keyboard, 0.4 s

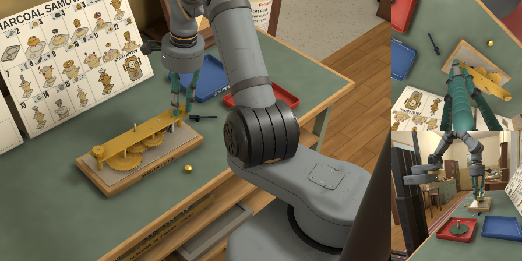R 11 920 1094, 0 100 0, 50 0 -87, 25. Base. Camera 1017, 4 67 74, 100 -5 0

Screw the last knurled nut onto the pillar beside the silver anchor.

> e39 x6
